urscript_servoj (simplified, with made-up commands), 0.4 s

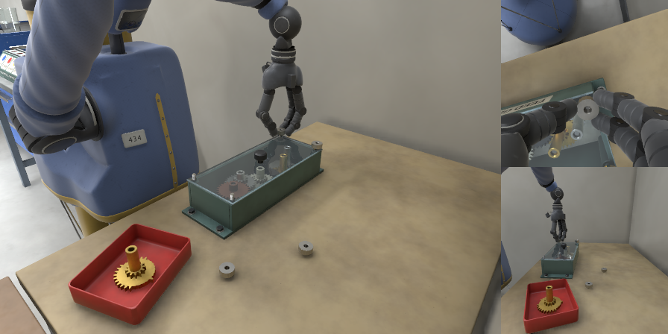R joints 132 4 -91 112 -74 39 135, 477 204 925, 0 -1 -100, 35 94 -1, 16, tips 0 -19 177, 15 20 178, -15 19 178. Torso joints 354. Base. Camera 1000 -501 1283, -58 65 -48, 74 67 0
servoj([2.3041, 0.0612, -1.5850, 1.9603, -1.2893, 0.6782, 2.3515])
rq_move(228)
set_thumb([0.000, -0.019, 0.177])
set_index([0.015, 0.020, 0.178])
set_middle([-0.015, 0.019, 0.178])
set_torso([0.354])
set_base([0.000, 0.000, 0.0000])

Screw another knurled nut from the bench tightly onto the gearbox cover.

servoj([2.3422, 0.0628, -1.6241, 1.9681, -1.2291, 0.6971, 2.4665])
rq_move(221)
set_thumb([0.000, -0.022, 0.177])
set_index([0.015, 0.022, 0.178])
set_middle([-0.015, 0.021, 0.178])
set_base([0.000, 0.000, -0.0001])
